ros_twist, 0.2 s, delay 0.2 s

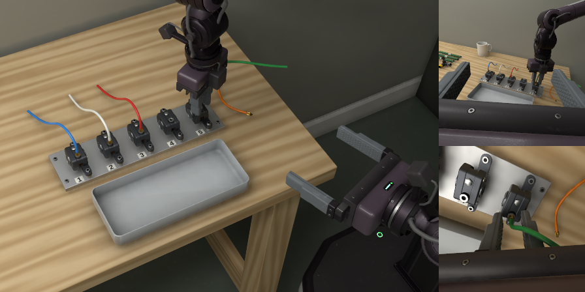R 447 -352 68, 0 0 -100, -88 -48 0, 24. L 468 24 333, 31 -95 -7, -95 -31 -2, 110. Camera 922 453 1084, -35 -53 -78, -87 49 5

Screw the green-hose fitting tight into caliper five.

right_twist: {linear: {x: 0.003, y: 0.001, z: -0.001}, angular: {x: 0.00, y: -0.03, z: 2.09}}
right_gripper: {position: 0.024}
left_twist: {linear: {x: 0.000, y: 0.000, z: 0.000}, angular: {x: 0.00, y: 0.00, z: 0.00}}
left_gripper: {position: 0.110}
